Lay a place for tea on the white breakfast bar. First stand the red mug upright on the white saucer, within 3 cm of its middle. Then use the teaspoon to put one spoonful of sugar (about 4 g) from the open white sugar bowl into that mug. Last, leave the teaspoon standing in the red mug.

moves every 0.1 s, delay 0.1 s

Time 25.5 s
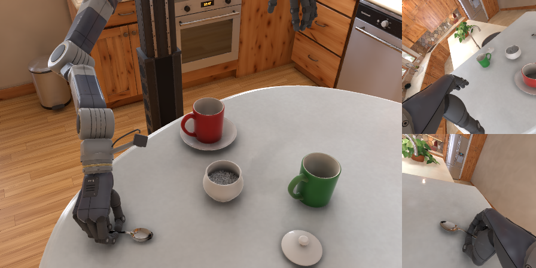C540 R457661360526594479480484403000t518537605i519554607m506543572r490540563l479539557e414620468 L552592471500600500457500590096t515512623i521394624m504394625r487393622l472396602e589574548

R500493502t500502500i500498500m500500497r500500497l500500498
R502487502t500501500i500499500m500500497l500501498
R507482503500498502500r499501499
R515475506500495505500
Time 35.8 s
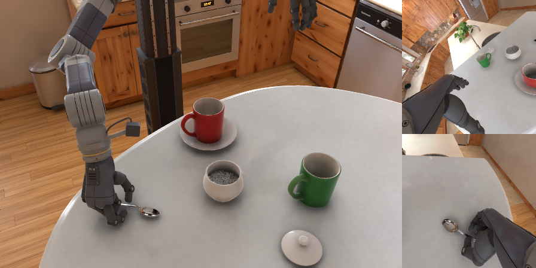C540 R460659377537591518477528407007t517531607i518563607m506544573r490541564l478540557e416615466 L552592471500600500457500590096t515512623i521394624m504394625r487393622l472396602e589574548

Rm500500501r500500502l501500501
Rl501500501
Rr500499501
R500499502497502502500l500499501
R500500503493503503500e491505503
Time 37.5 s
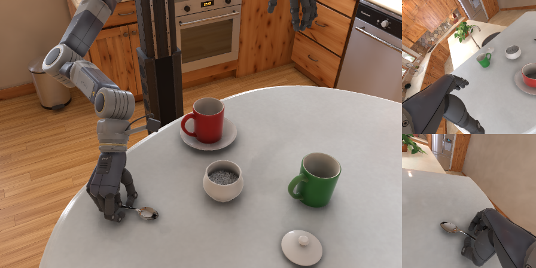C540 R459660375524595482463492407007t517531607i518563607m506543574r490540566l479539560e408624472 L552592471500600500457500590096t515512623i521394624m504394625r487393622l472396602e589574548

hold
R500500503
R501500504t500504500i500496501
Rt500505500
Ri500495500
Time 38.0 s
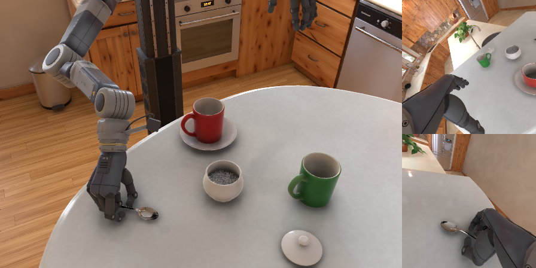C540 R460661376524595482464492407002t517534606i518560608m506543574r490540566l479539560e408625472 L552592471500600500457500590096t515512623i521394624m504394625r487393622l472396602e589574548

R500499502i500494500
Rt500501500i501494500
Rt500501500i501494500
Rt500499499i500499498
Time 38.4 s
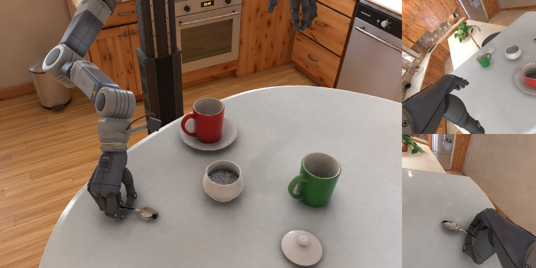C540 R460661376524595482463492407000t517536607i519554609m506543574r490540566l479539560e408625472 L552592471500600500457500590096t515512623i521394624m504394625r487393622l472396602e589574548

Rt500501498i500497497m500500498r500501498l500501499
Rt501504497i501496497m500500497r500500497l501500497
R500497501m500500497r500500497l501501497
R500494501t501505498i501496499m500500497r500500497
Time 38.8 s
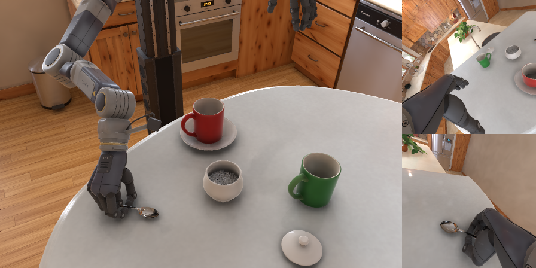C540 R460660376524595482463492407000t518536605i519553607m506544571r490540563l479539557e408625472 L552592471500600500457500590096t515512623i521394624m504394625r487393622l472396602e589574548

R500491502m500500497r500500497l501500498
R500490502i500496498m500500497r500500497l500500498
R499489501t500505498i500495497m500500497r500500497l500500498
R499490501
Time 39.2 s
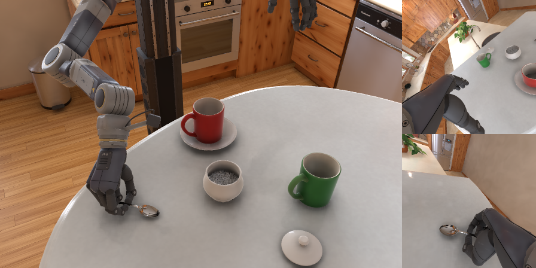C540 R460656376524595482463492407000t517536606i519553608m506544568r490540560l479540554e408623472 L552592471500600500457500590096t515512623i521394624m504394625r487393622l472396602e589574548

R500493502m500500497r500501497l500501498
hold
Rt502505498m500500497l500501498
Rm500501498r499501499
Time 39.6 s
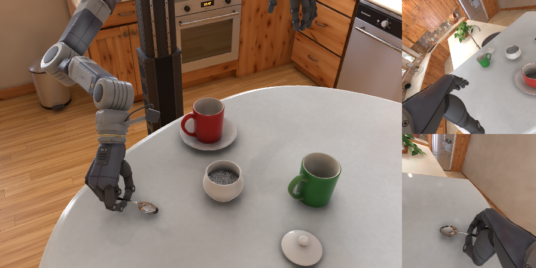C540 R460655376524595482463492407000t517536606i519553608m506544565r490541557l478541552e408623471 L552592471500600500457500590096t515512623i521394624m504394625r487393622l472396602e589574548

hold
R500497501
R500494501r500501499l500501499
R502489501500499500500
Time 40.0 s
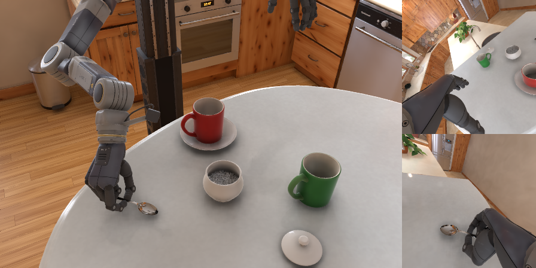C540 R460654376524595482463492407000t518536606i519553608m506545563r490542557l478541551e408622471 L552592471500600500457500590096t515512623i521394624m504394625r487393622l472396602e589574548

R506484502500497501500
R513477502501493503500e505483491
R519472501501489505500e510477487
R527469502501485507500e516476487
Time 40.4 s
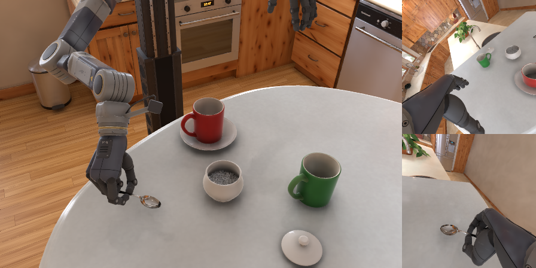C540 R465645376522597485474491404000t518536606i519553608m506545563r490542556l478542551e409616468 L552592471500600500457500590096t515512623i521394624m504394625r487393622l472396602e589574548

R534469503501482508500e520475488
R539473505501479508500
R541479507501478507500
R542487508500478507500
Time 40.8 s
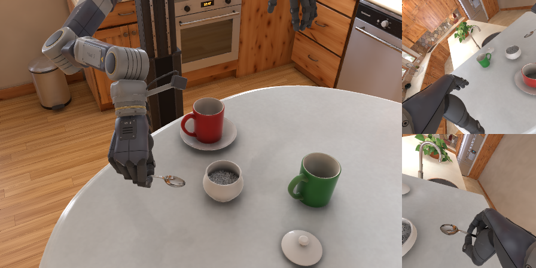C540 R479635377514599492501492400000t518536606i519553608m506545563r490542556l478542551e419606463 L552592471500600500457500590096t515512623i521394624m504394625r487393622l472396602e589574548

R541494510499478507500
R537499511499479506500
R531502510499482504500
R522502508499488502500
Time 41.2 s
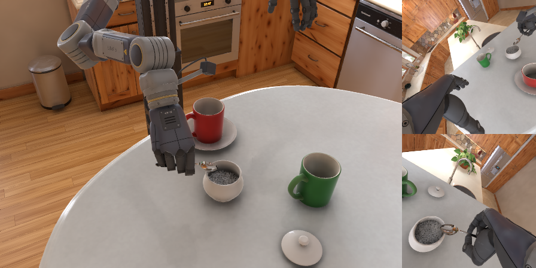C540 R498633381506600495536493407000t518536606i519553608m506545563r490542556l478542551e430604462 L552592471500600500457500590096t515512623i521394624m504394625r487393622l472396602e589574548

R514502506499493501500
R506501504499496501500
hold
hold
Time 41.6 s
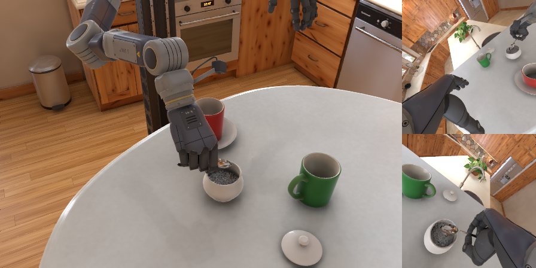C540 R502634382504600494543493410000t518536606i519553608m506545563r490542556l478542551e432604462 L552592471500600500457500590096t515512623i521394624m504394625r487393622l472396602e589574548

R500502502500501500500e502498500
R502505503499501501500e502498500
R505509504498502503500
R506514506498503504500
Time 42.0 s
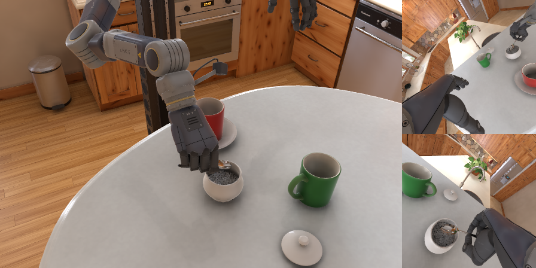C540 R502636383503600493542493410000t518536606i519553608m506545563r490542556l478542551e432604462 L552592471500600500457500590096t515512623i521394624m504394625r487393622l472396602e589574548

R507516506498502504500
R507515506498502504500
R505511505498502503500
R503507504498501502500
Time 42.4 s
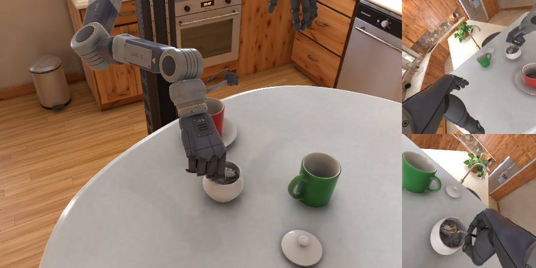C540 R506643384496599490539492408000t518536606i519553608m506545563r490542556l478542551e435606462 L552592471500600500457500590096t515512623i521394624m504394625r487393622l472396602e589574548

hold
hold
hold
hold
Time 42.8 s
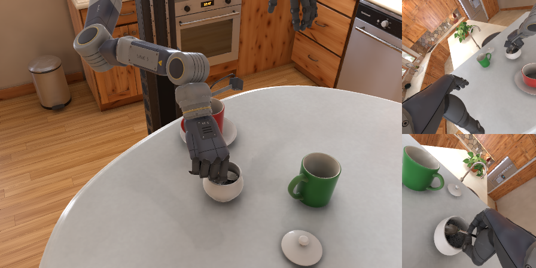C540 R506644385495599489539492408000t518536606i519553608m506545563r490542556l478542551e435607462 L552592471500600500457500590096t515512623i521394624m504394625r487393622l472396602e589574548

hold
hold
hold
hold
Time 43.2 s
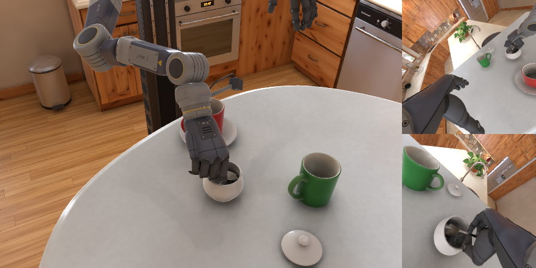C540 R506644385495599489539492408000t518536606i519553608m506545563r490542556l478542551e435607462 L552592471500600500457500590096t515512623i521394624m504394625r487393622l472396602e589574548

Rt500504498i501496498
Rt500501499i500499499
Rt500499500i500501500
Rt501498500i500502500
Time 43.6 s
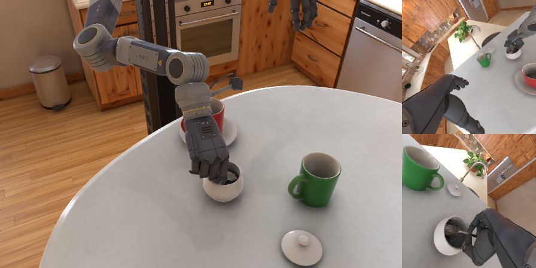C540 R506644385495599489539492408000t518535606i519554608m506545563r490542556l478542551e435607462 L552592471500600500457500590096t515512623i521394624m504394625r487393622l472396602e589574548

Rt501497500i500503500
Rt500496500i499504499
Rt500496501i499507500m500499505r500500503l501498504
Rt499499500m500498507r500499504l500499503
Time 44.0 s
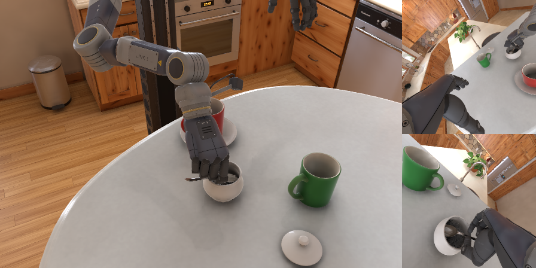C540 R506644385495599489539492408007t518531606i518560608m506544566r490542558l478541553e435606462 L552592471500600500457500590096t515512623i521394624m504394625r487393622l472396602e589574548

Rt499500500m500499507r500498507l501498505
Rm500500506r500500504l500499503
Rr500500504l500500503
R500497502r500500502l500500502
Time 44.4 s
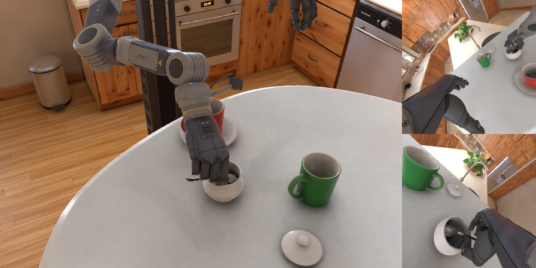C540 R506644385495599489539492408007t517531606i518562608m506543573r490541563l478540557e435606462 L552592471500600500457500590096t515512623i521394624m504394625r487393622l472396602e589574548

R500493502m500501501r500500502
R500487503r500500502l501500501
R500482503l501500501
R499478502r500499501
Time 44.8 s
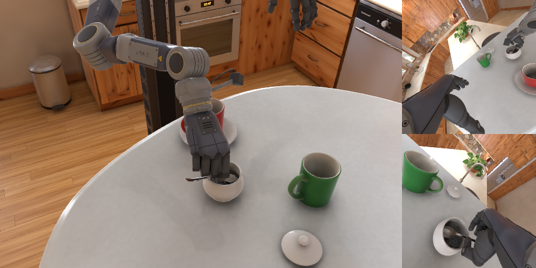C540 R506639385495599489539492408007t517531606i518562608m506544574r490541566l479540558e435604462 L552592471500600500457500590096t515512623i521394624m504394625r487393622l472396602e589574548

R500477503l500499501
R500482503
R500488502
R499494501
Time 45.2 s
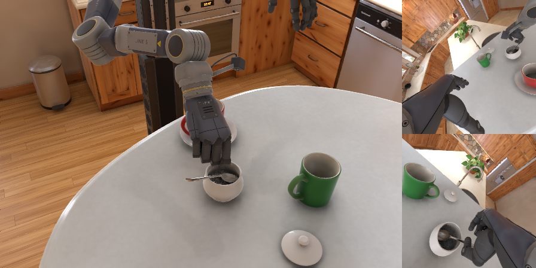C540 R506631386495599489539492408007t517531606i518562608m506544574r490540566l478539559e436601461 L552592471500600500457500590096t515512623i521394624m504394625r487393622l472396602e589574548

hold
hold
hold
hold
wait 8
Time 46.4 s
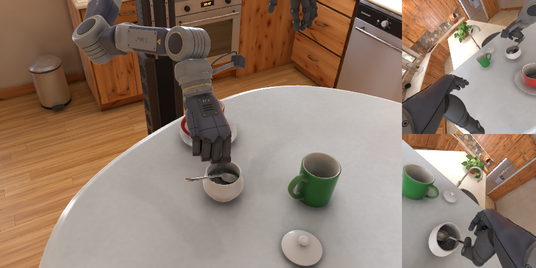C540 R506631385495599489539492408007t517531606i518562608m506544574r490540566l478539559e436601461 L552592471500600500457500590096t515512623i521394624m504394625r487393622l472396602e589574548

hold
Rt500499503i500502503m500500502
Rt501490512i499513513m499499514
Rt501475518i501528517m498515537
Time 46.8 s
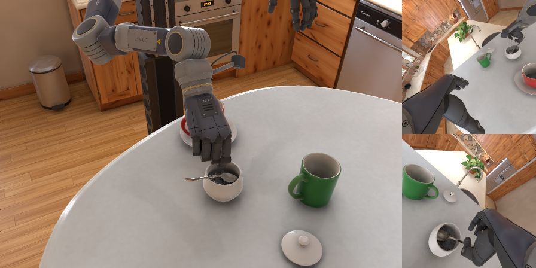C540 R506631385495599489539492408012t518528611i517567614m506543579r490540566l478539559e436601461 L552592471500600500457500590096t515512623i521394624m504394625r487393622l472396602e589574548

Rt501465513i503536510m499547546
Rt499470504i505527502m501559532
Rt497483499i505513499m502540511
Rt497492499m501521501
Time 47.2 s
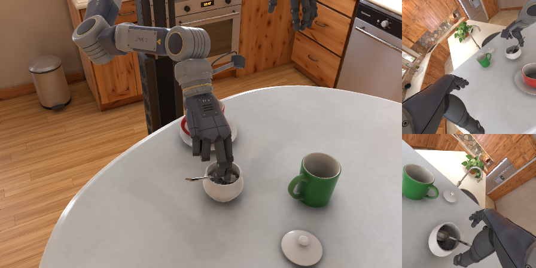C540 R506631385495599489539492408096t516490624i523605624m506600625r490540566l478539559e436601461 L552592471500600500457500590096t515512623i521394624m504394625r487393622l472396602e589574548

Ri502501500
hold
hold
hold
R499500502499498503500t500510502i500494501m500494500
